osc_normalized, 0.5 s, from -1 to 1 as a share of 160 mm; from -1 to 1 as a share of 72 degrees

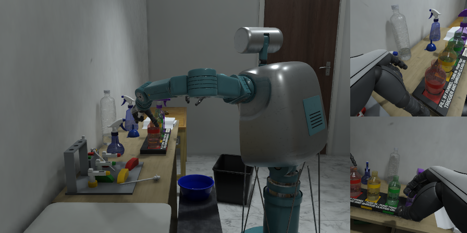R 515 42 950, -4 64 -77, 82 47 34, 32, tips 15 24 124, 21 70 125, 4 71 125. L 448 434 913, 9 -52 -85, -99 -17 -1, 69, tips 15 11 123, 16 -103 124, 6 -44 74. Base. Camera -570 1292 1225, 68 -70 -21, -72 -70 -2

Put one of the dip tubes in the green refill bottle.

[0.000, 0.000, 0.000, 0.000, 0.000, 0.000, 0.34, 0.000, 0.000, 0.000, 0.000, 0.000, 0.000, 0.000, 0.000, 0.000, -0.021, 0.672, 0.163, -0.029, -0.019, 0.101, 0.35, 0.001, -0.117, -0.001, 0.003, 0.125, -0.001, 0.000, 0.000, 0.000, 0.000, 0.000, 0.000]
